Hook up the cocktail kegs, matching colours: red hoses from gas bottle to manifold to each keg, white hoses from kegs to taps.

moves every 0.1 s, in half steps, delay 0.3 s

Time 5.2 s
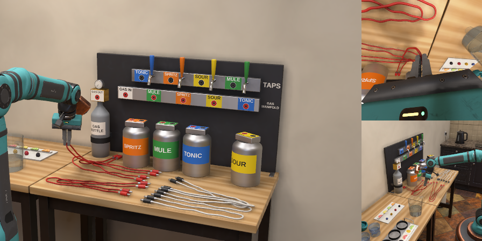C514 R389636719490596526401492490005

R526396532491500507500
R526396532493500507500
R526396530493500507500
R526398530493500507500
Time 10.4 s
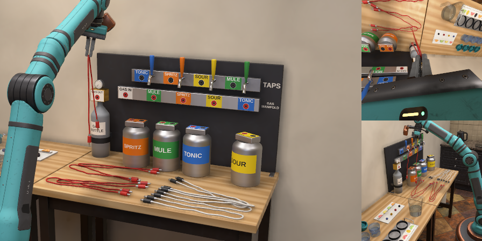C514 R408551742481597514402482491005

hold
hold
hold
hold
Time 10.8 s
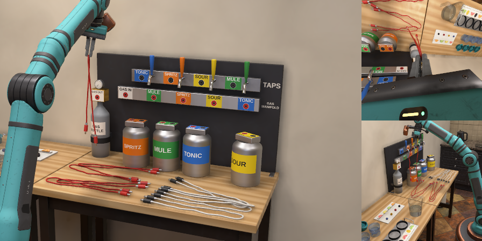C514 R408551742481597514402482491005

hold
hold
hold
hold
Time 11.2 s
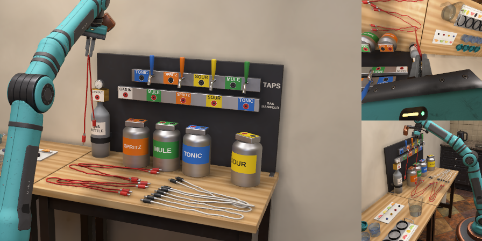C514 R408551742481597514402482491005

hold
hold
hold
hold
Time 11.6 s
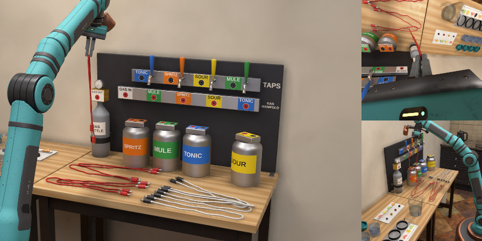C514 R408551742481597514402482491005

hold
hold
hold
hold
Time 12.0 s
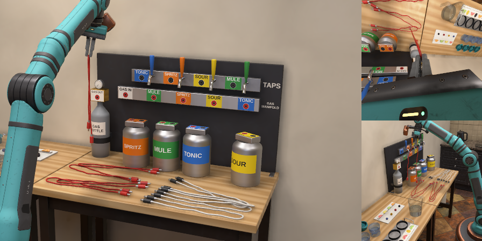C514 R408551742481597514402482491005

hold
hold
hold
hold
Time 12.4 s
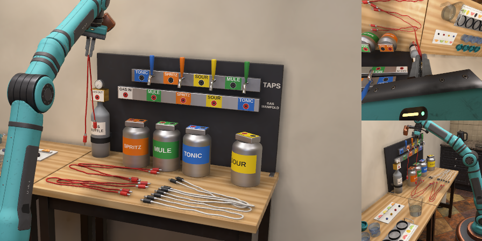C514 R408551742481597514402482491005

hold
hold
hold
hold
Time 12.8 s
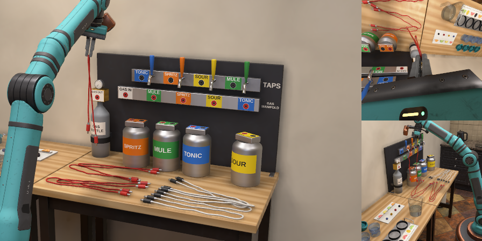C514 R408551742481597514402482491005

hold
hold
hold
hold
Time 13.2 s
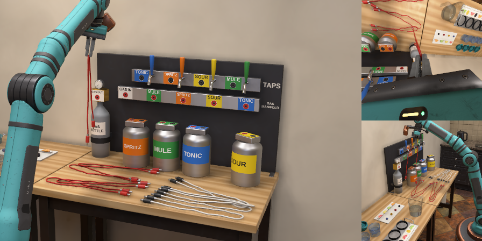C514 R408551742481597514402482491005

hold
hold
hold
hold
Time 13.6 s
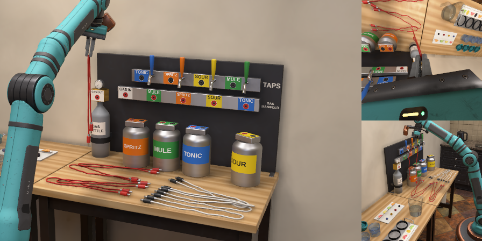C514 R408551742481597514402482491005

hold
hold
hold
hold
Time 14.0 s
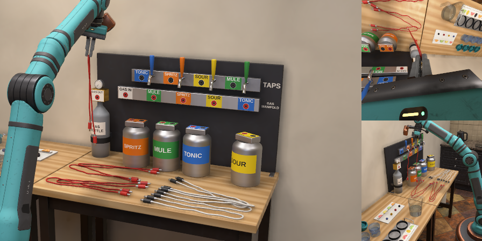C514 R408551742481597514402482491005

hold
hold
hold
hold
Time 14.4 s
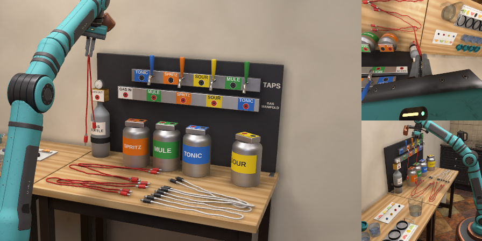C514 R408551742481597514402482491005

hold
hold
hold
hold
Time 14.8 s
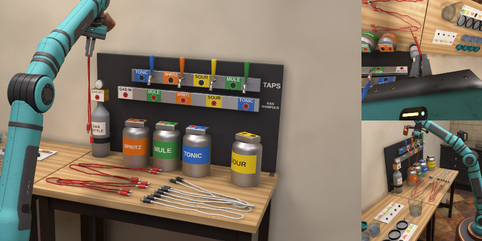C514 R408551742481597514402482491005

hold
hold
hold
hold
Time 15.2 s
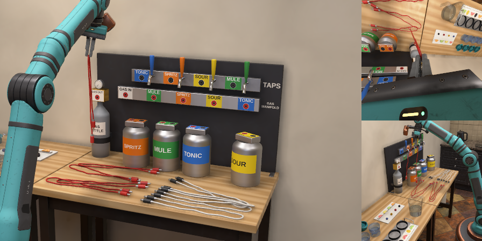C514 R408551742481597514402482491005

hold
hold
hold
hold
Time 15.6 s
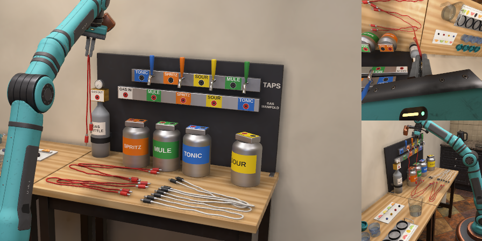C514 R408551742481597514402482491005

hold
hold
hold
hold
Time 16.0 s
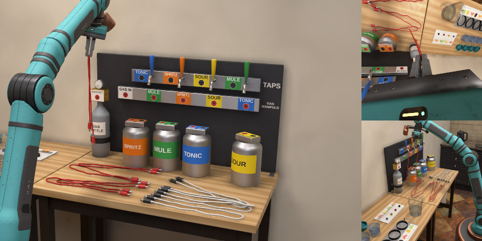C514 R408551742481597514402482491005

hold
hold
hold
hold
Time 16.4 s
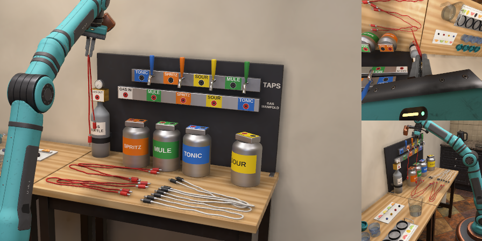C514 R408551742481597514402482491005

hold
hold
hold
hold
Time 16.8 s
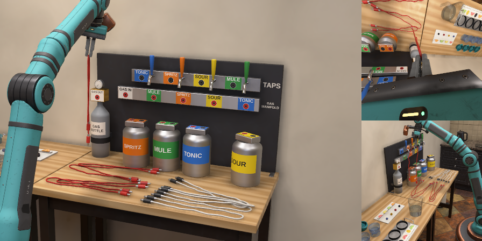C514 R408551742481597514402482491005

hold
hold
hold
hold
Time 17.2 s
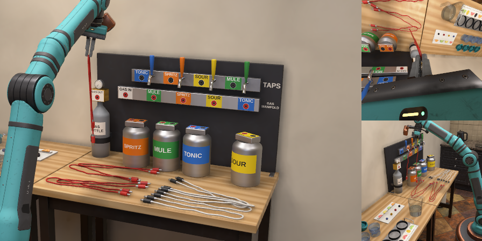C514 R408551742481597514402482491005

hold
hold
hold
hold
